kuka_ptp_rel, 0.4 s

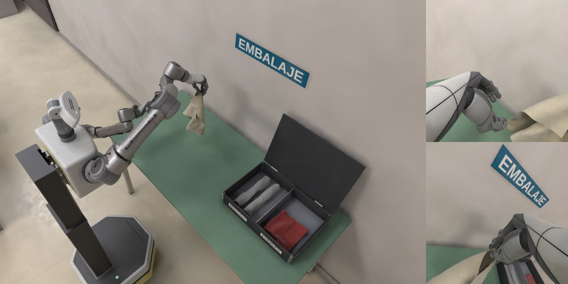R joints 122 34 -113 86 77 -74 108, 790 -73 477, 20 -12 -97, 83 -50 23, 0, tips 17 39 136, 26 53 136, 6 54 136, -11 51 132. L joints 17 29 -34 124 -16 -62 126, 643 136 273, 66 -67 -35, -72 -70 -1, 44, tips 14 -20 135, 25 -81 136, 7 -80 135, -12 -81 131. Torso joints 792. Base. Camera -143 -1110 1603, 47 47 -75, 72 -69 2

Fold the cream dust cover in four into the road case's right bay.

R: PTP_REL {A1 -0.01, A2 0.15, A3 -0.02, A4 0.12, A5 -0.05, A6 0.07, A7 0.02}
L: PTP_REL {A1 0.08, A2 -0.08, A3 -0.09, A4 -0.02, A5 -0.08, A6 -0.12, A7 -0.03}
L: GRIP(44.3)
